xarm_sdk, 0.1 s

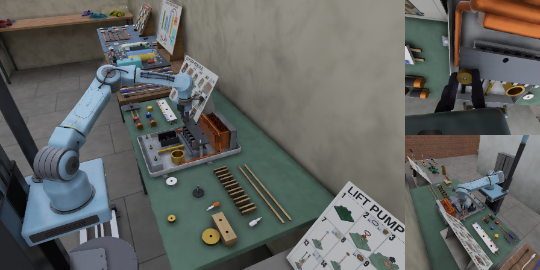R 621 229 103, 0 -1 -100, 38 -93 1, 25. Base. Camera 284 -843 772, 30 77 -57, 92 -38 -3
arm.set_servo_cartesian([621.2, 229.0, 102.7, 179.6, 0.1, 22.2])
arm.set_gripper_position(296)
base.move(0.0, 0.0, 0.0)

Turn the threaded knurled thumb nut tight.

arm.set_servo_cartesian([613.9, 228.6, 100.7, 179.4, -0.6, -6.3])
arm.set_gripper_position(0)
base.move(0.0, 0.1, 0.0)
